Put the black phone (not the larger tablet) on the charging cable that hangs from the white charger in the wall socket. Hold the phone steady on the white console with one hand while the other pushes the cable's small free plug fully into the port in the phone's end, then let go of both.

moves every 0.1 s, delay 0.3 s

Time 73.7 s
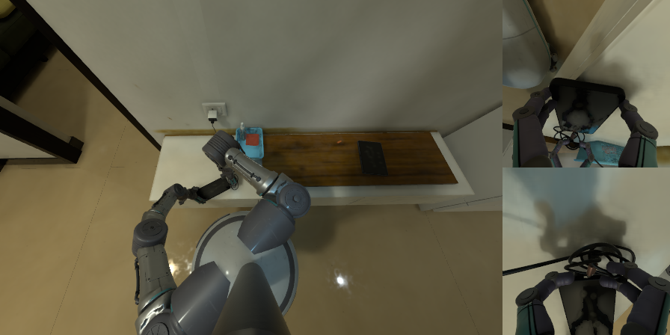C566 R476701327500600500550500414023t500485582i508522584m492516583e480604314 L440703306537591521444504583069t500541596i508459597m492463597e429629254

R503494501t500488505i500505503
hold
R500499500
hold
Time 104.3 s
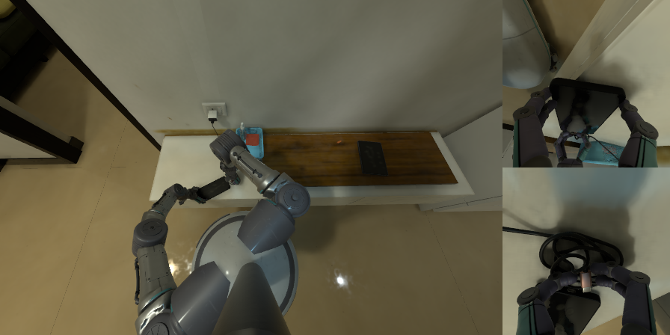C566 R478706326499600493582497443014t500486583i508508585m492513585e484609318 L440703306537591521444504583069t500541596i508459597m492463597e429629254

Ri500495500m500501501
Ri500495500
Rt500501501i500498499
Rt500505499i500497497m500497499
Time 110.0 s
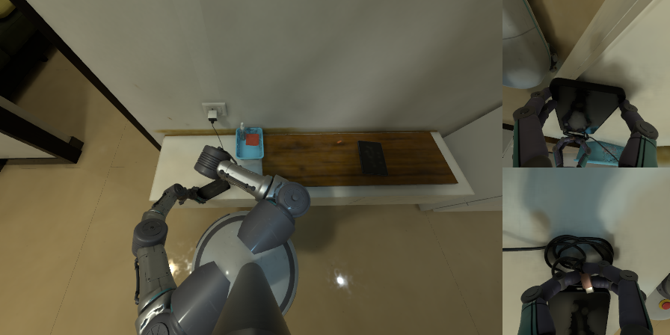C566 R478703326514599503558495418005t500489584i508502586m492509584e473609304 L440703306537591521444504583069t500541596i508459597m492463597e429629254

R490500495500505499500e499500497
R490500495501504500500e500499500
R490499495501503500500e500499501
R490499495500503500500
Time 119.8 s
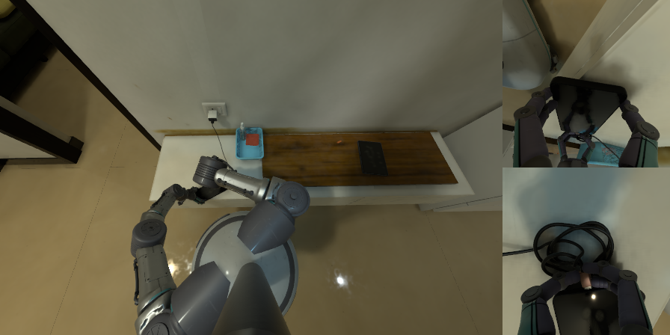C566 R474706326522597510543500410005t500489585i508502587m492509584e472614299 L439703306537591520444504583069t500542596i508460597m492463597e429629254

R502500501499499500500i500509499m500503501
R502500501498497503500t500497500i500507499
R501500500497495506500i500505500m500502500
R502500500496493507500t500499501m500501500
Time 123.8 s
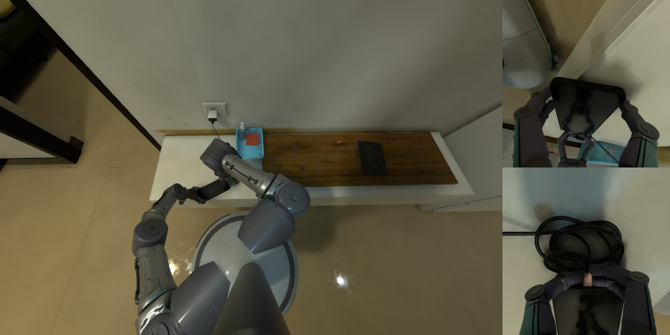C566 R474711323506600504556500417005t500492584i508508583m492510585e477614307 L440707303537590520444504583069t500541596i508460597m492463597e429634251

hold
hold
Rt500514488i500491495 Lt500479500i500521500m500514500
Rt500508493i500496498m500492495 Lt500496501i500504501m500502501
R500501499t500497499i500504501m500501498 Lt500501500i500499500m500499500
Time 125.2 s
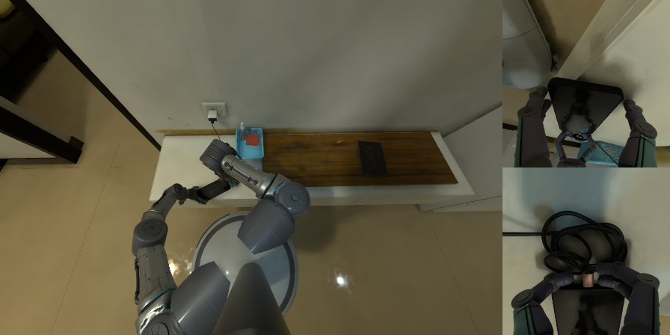C566 R475706326506600504556500417022t500482583i508515584m492516585e477610310 L440703306537591520445504583083t500549596i508452597m492453597e429629254

Rt500502500i500501501m500499500 Lm500503501
Rt500506499i500497500m500496499 Li500499500
R500499500t500510496i500494498m500494497 Lt500499500
Rt500510496i500493498m500493497
R500498500t500497501i500501501m500503501
R500495500t500494503
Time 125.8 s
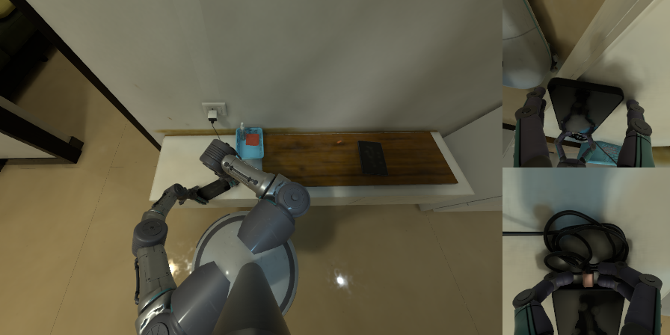C566 R475706326506600504556500417021t500483584i508516584m492515584e477610310 L440703306537591520445504583083t500551596i508451597m492451597e429629254

R500492500m500505502 L499497500
R500489500 L497492499
R501487500 L495485497
R501484501 L494479496
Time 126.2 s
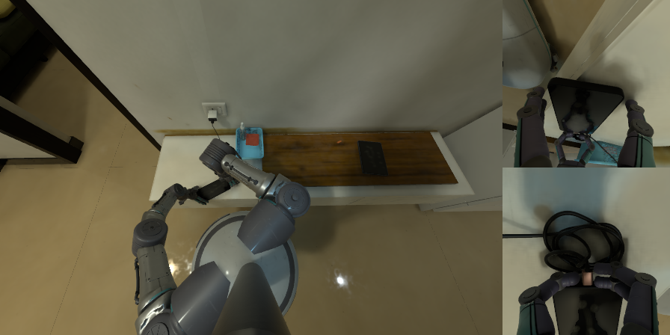C566 R475705326506600504556500417016t500486583i508514584m492513584e477609310 L440703306537591520445504583083t500550596i508450597m492451597e429629254

R501482501 L493477495
R501480500 L492476495
R501480500 L493480496
R501481501 L497490498
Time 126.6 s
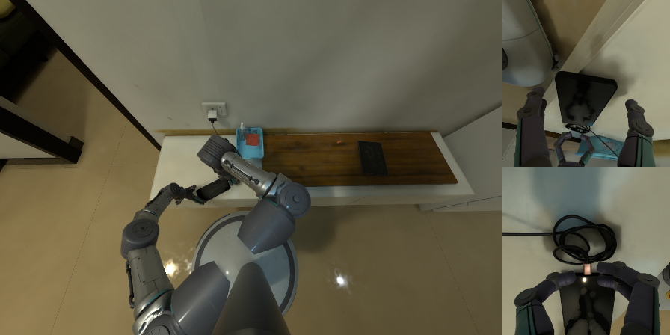C566 R474704323506600504556500417020t500484584i508515585m492516585e477608307 L438701302537591521444504583083t500550596i508450597m492451597e425627250

R501485501
R501492500
hold
hold
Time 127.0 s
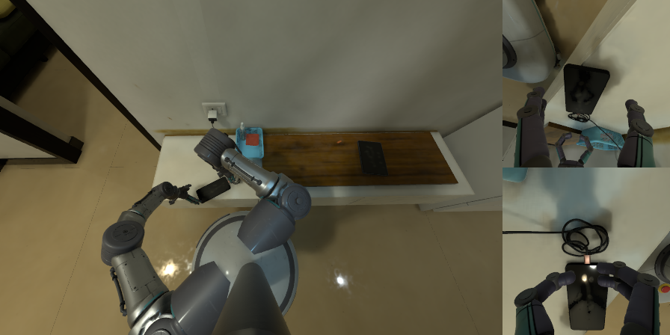C566 R475691326506600504556500417020t500484584i508515585m492516585e478595309 L435689304537591521445504583083t500550596i508450597m492451597e420616251

R498500499499501502500t500499500 L495494490500496500500
R496499497497501504500t500496500i500504500m500504500 L490487478500491500500
R494499496496501505500t500493501i500508500m500507500 L486482469500487500500
R493499496496501506500t500490500i500510500m500510500 L483480463500485500500
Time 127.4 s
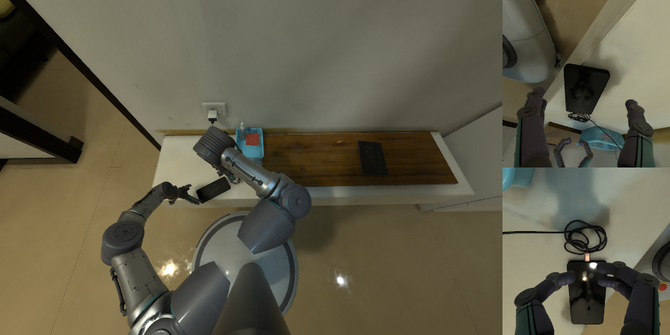C566 R476689326506600504556500417020t500484584i508515585m492516585e478593308 L435689304537591520445504583083t500550596i508450597m492451597e421616251

R492499495496502507500t500489501i500511501m500511501 L481478460500484500500
R492499495496502507500t500488504i500512504m500512504 L481477459500483500500
R492499495496501507500t500488507i500512507m500512507 L483478461500483500500
R492499495496501507500t500489509i500512509m500512509 L485480464500485500500
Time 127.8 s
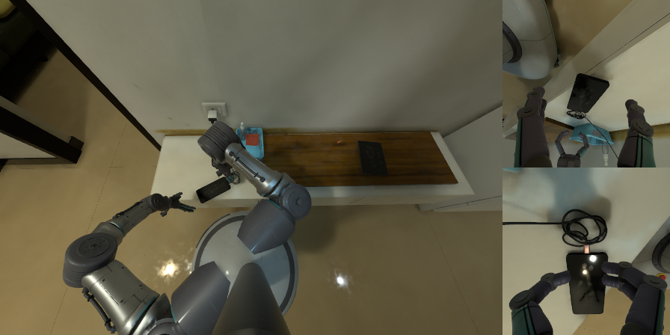C566 R472693321499600499555500416033t500478584i508522585m492522585e481597309 L429687288533591527430504571083t500550596i508450597m492451597e412607238

R492500495496502507500t500489508i500510508m500510508 L487484470499488500500
R492500495496502507500t500489505i500510505m500510505 L490488478499491500500
R492500495496501507500t500491502i500508502m500508502 L495493488
R492500494495501507500 L499498496500499500500
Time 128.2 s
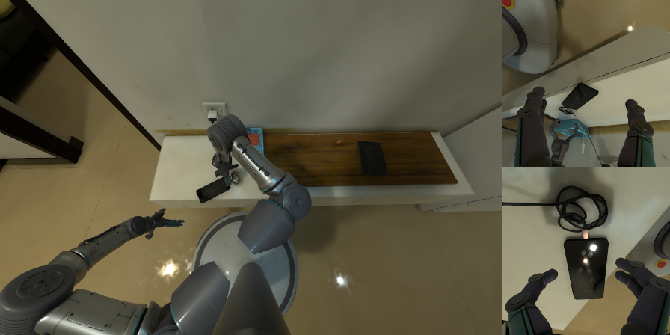C566 R469693319488599493553500415063t500463591i508537592m492537592e486597315 L421677270524590535414503551083t500550596i508450597m492451597e408593223

R491503494495502507500i500502500
R490506495497502506500
R491508495498501504500
R493509496
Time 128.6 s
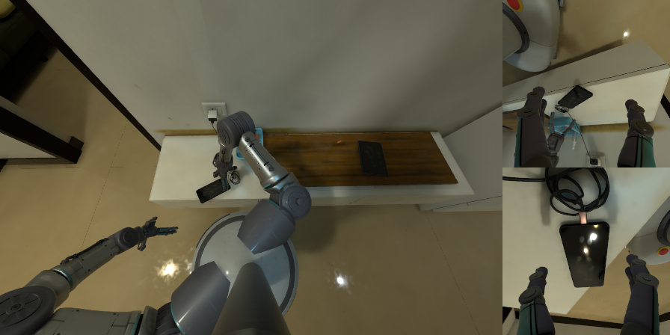C566 R465688320477596486550500414083t500450596i508549597m492549597e492594323 L418669268522591536410504544083t500550596i508450597m492451597e408584221

R495509497499500501500
R496509497
R497507498
R498506499
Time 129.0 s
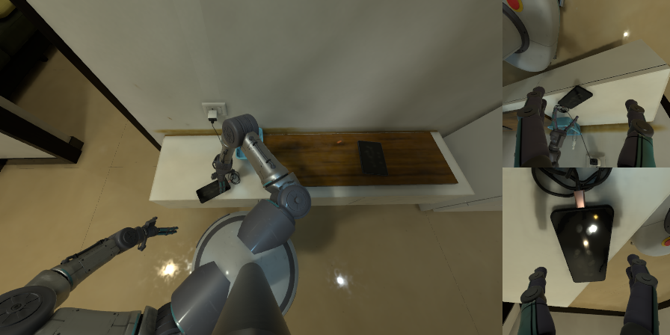C566 R461692318471594483549500413083t500450596i508549597m492549597e494599326 L418669268522591536410504544083t500550596i508450597m492451597e408584221

R499508499
R499510499
R499511499
R499510499
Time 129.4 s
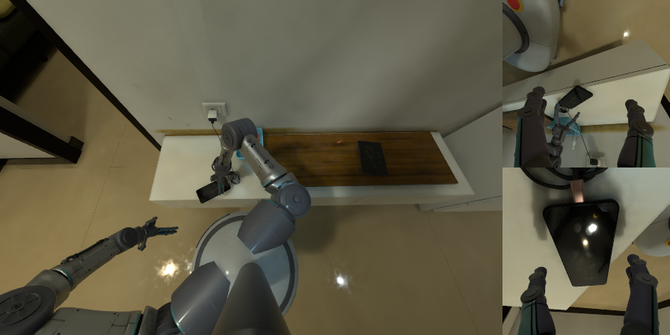C566 R459700314470594483549499413083t500450596i508549597m492549597e492608322 L418674264522591536410504544083t500550596i508450597m492451597e409589217

R499510500
R500510500
R500506499
hold
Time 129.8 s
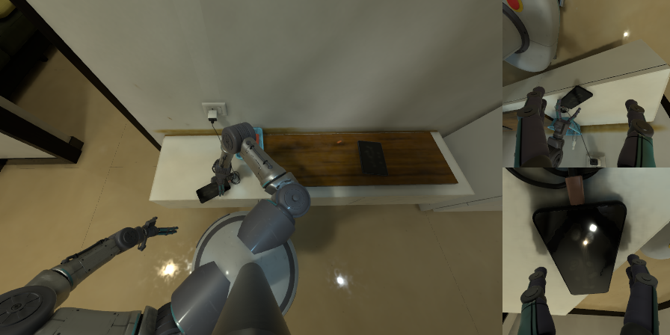C566 R459704313470594483549499413083t500450596i508549597m492549597e492612322 L418674264522591536410504544083t500550596i508450597m492451597e408589217

hold
Rt500502500i500498500m500498500
Rt500505500i500494500m500495500
Rt500505500m500495500
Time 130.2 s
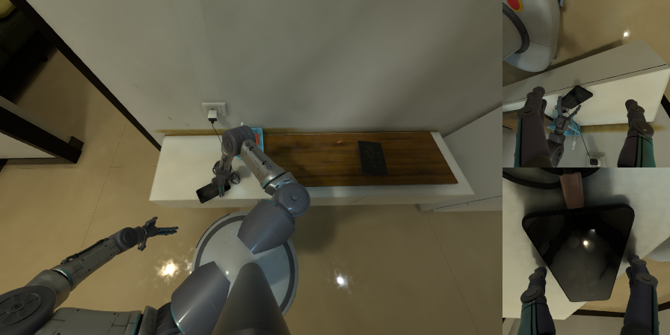C566 R459707313470594483549499413083t500451596i508548597m492548597e492615322 L418674264522591536410504544083t500550596i508450597m492451597e408589217

Rt500504500i500495500m500495500
Rt500504500i500495498m500495499
Rt500504499i500495497m500495497
Rt500499500i500499500m500496497
Rt500508502i500493502m500495502
Rt500518503i500486503m500490504
Rt500526501i500480501m500484503
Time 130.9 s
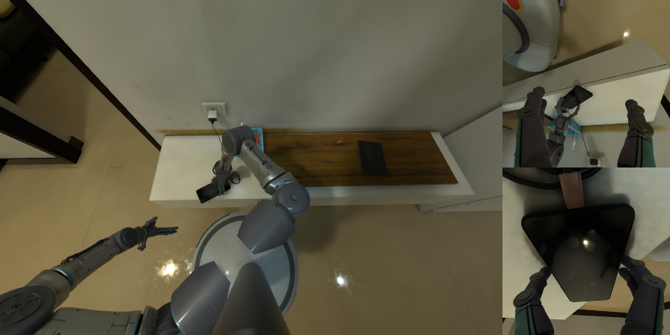C566 R459707313470594483549499413074t500456595i508541595m492540595e492615322 L418674264522591536410504544083t500550596i508450597m492451597e408589217

Rt500524501
R500501500t500525500i500479498m500484499
Rm500486499
Rm500488500
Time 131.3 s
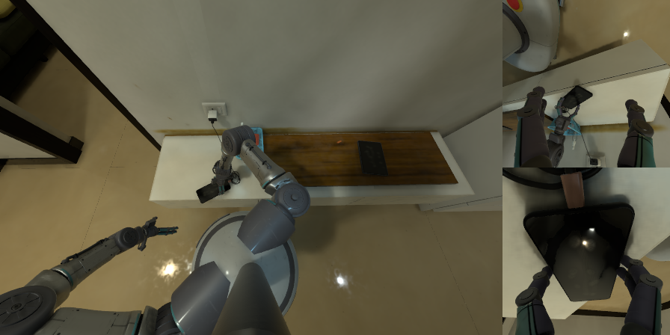C566 R459703316470594483549499413070t500458597i508541596m492538597e492610325 L418669268522591536410504544083t500550596i508450597m492451597e408584221

R500501500501501500500
R499501504501507500500
R497501508501514500500
R496500509501518500500t500523500i500477500m500485501
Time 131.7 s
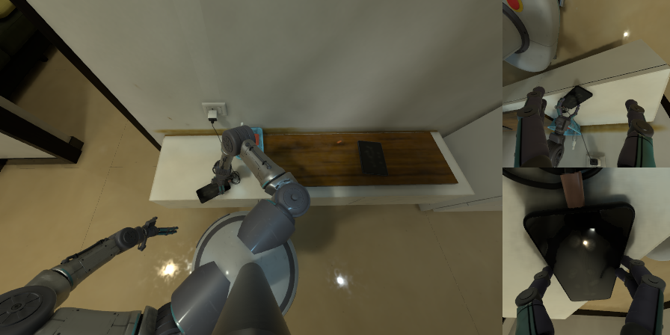C566 R459703316470594483549499413069t500458597i508541595m492536596e492610325 L418669268522591536410504544083t500550596i508450597m492451597e408584221

R496501509500519500500
R495501509500520500500
R495501509501520500500
R495501509501519500500
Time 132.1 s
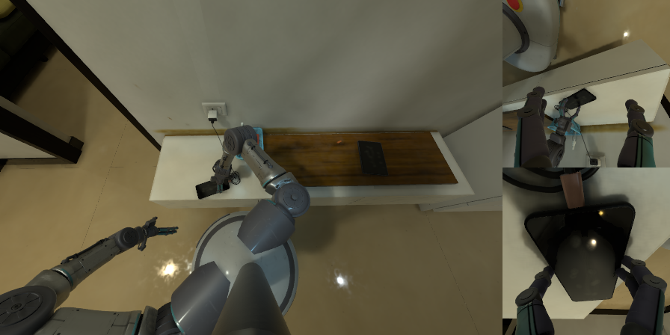C566 R458703320467594490529500404069t500459597i508541595m492537596e493611326 L418669268522591536410504544083t500550596i508450597m492451597e408584221

R495501509500519500500
R495501509500520500500
R495501508501520499500
R495501508501520499500
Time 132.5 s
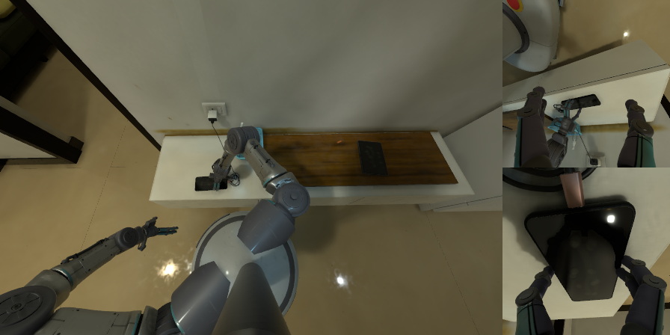C566 R455703324465594500498499400069t500459597i508541595m492537596e496613327 L418669268522591536410504544083t500550596i508450597m492451597e408584221

R494501507501520500500
R494501507500520500500
R494501507500519499500
R494501507501519499500e497507497
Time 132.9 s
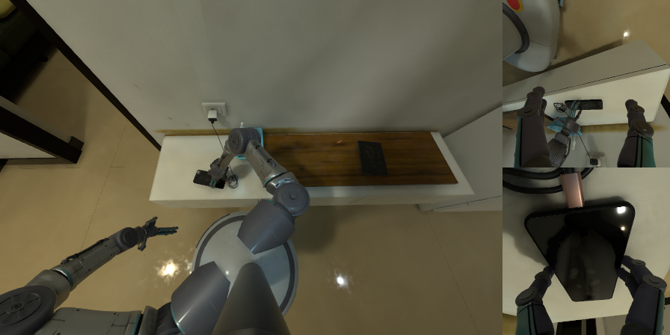C566 R454703327467594509473499404069t500459597i508541595m492537596e496614327 L418669268522591536410504544083t500550596i508450597m492451597e408584221

R494501506501520500500t500522500i500476500e500509498
R495501506500520500500e498507497
R494501506500519499500
R494501506501519499500
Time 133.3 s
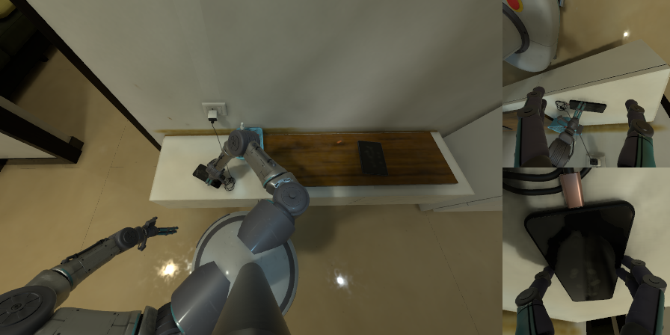C566 R451703330471594518446499416069t500459597i508541595m492537596e496617327 L418669268522591536410504544083t500550596i508450597m492451597e408584221

R494501505501520500500
R494501504500520500500
R494501505500519499500
R494501505500519499500
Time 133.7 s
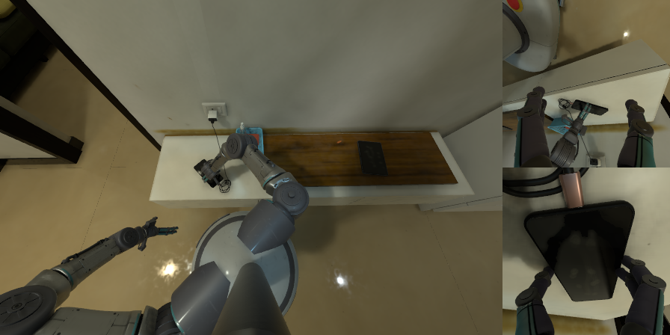C566 R449703333477594526425500434069t500459597i508541595m492537596e494619325 L418669268522591536410504544083t500550596i508450597m492451597e408585221

R495501504500519499500
R495501503500519499500
R495501503500520499500
R495501502500520499500
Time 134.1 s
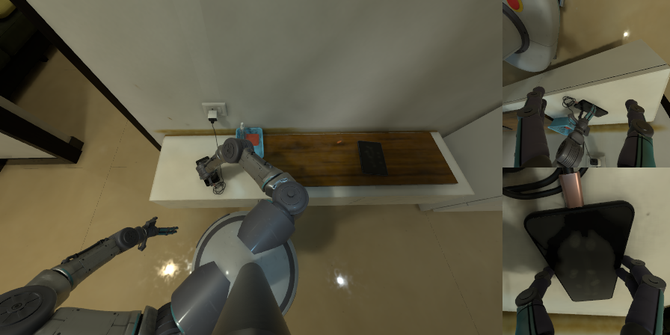C566 R446703335485594531409499458069t500459597i508541595m492537596e491622322 L418669268522591536410504544083t500550596i508450597m492451597e408585221

R496501502500518500500
R498501501500511500500
hold
hold
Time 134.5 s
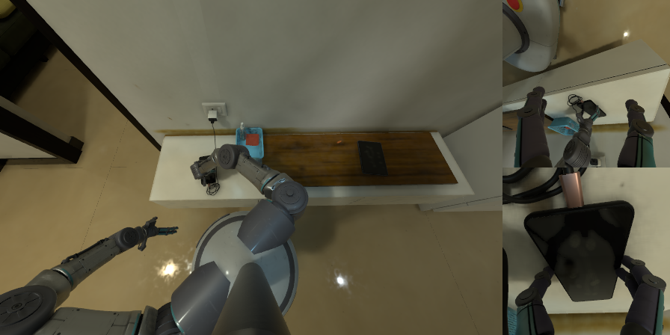C566 R444703336495594534401499486069t500459597i508541595m492537596e487624318 L418669268522591536410504544083t500550596i508450597m492451597e408585221

R500501500500501499500t500521500i500475499
Rt500516501i500481501m500489501
Rt500506501i500494501m500496501
Rt500501500i500501500m500501500
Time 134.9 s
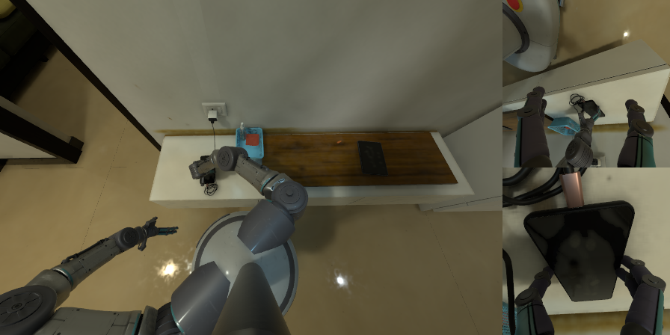C566 R443703336497594534400499492069t500458597i508541595m492537596e486625317 L418669268522591536410504544083t500550596i508450597m492451597e408585221

Rt500500501i500501501m500502501
Ri500501501m500502502
Rt500500501i500501501m500502502
Rt500498500i500502501m500505502
Rt500493499i500506500m500511500
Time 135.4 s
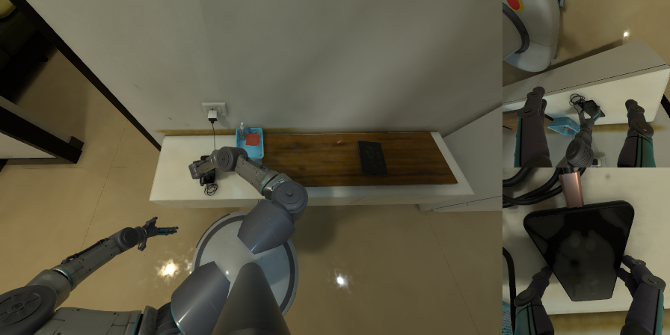C566 R443703336497594534400499493072t500456596i508543596m492537596e486626316 L418669268522591536410504544083t500550596i508450597m492451597e408585221

Rt500494499m500514499
Ri500503500m500516497
Rm500514496
hold
Rm500498501
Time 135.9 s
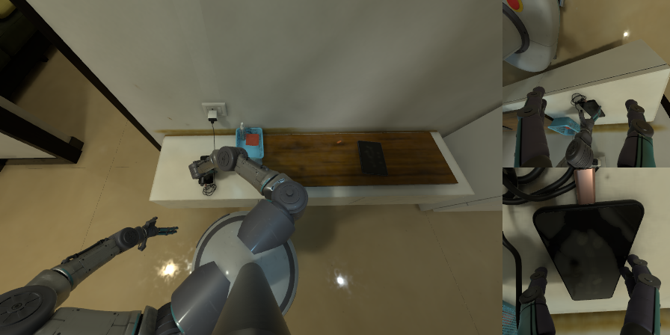C566 R443702336497594534400499493083t500450596i508550596m492544598e486625317 L418669268522591536410504544083t500550596i508450597m492451597e408585221

Rm500494502
hold
hold
R500498500
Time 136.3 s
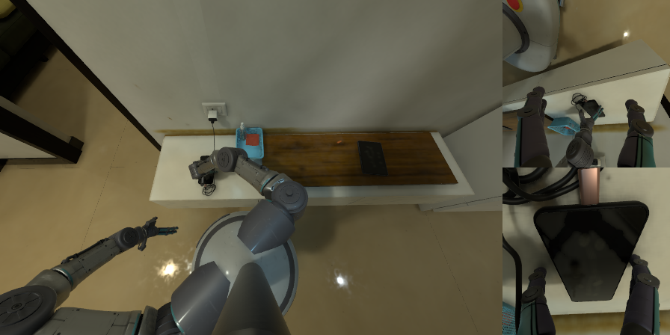C566 R443708333497594534400500492083t500449596i508550596m492553596e486631313 L418674264522591536410504544083t500550596i508450597m492451597e408589217

R499492500
R498484499e502488507
R494477497e502484507
R491472494500499500500e499481505
R491468486501497500500e498475504
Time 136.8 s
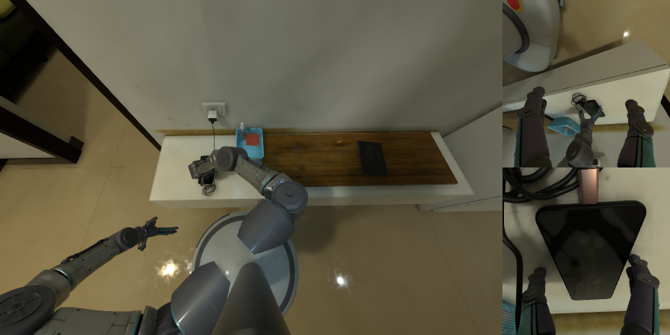C566 R443706333497594534400500492083t500449596i508550596m492549597e486629313 L418674264522591536410504544083t500550596i508450597m492451597e408589217

R491465478502494500500e498472503
R494466472503490501500
R497468469503487501500
R498471471503488501500
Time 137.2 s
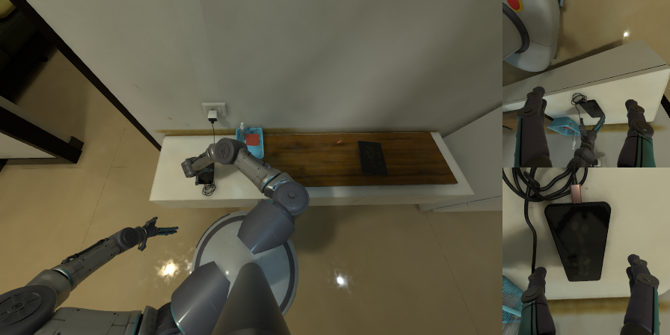C566 R439694329496594535401500490083t500449596i508549596m492549597e485621316 L418674264522591536410504544083t500550596i508450597m492451597e408589217

R498475474503489501500
R499479478503491500500
R499484483502493500500
R499491491501496500500
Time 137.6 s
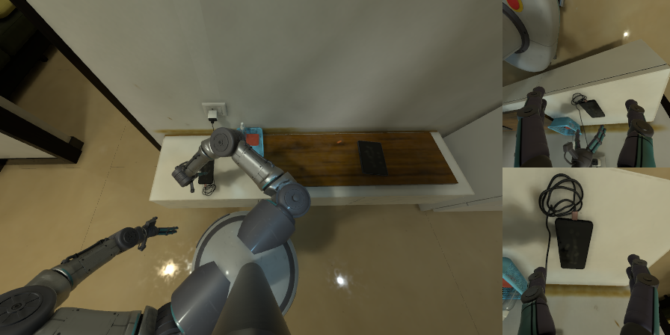C566 R438675320489592538404499474083t500449596i508549596m492549597e485603319 L418669268522591536410504544083t500550596i508450597m492451597e408585221

hold
hold
R500500500
hold
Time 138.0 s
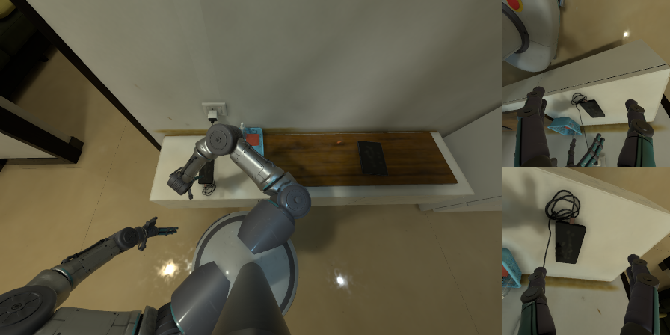C566 R437673309484591539407500463083t500449596i508549596m492549597e483602314 L418674264522591536410504544083t500550596i508450597m492451597e408589217

hold
hold
hold
hold
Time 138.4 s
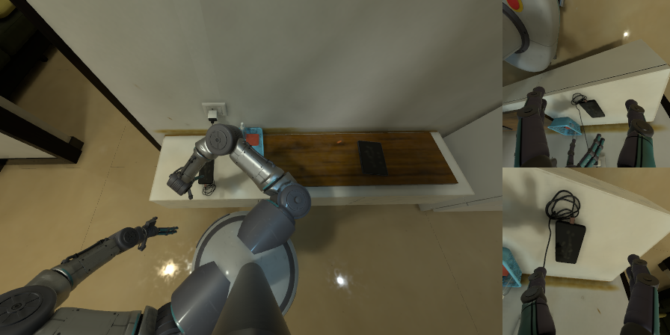C566 R437673309484591539407500463083t500449596i508549596m492549597e483602314 L418674264522591536410504544083t500550596i508450597m492451597e408589217

hold
hold
hold
hold
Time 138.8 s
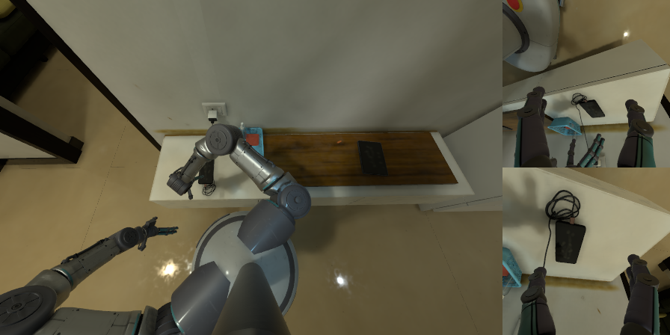C566 R437673309484591539407500463083t500449596i508549596m492549597e483602314 L418674264522591536410504544083t500550596i508450597m492451597e408589217

done
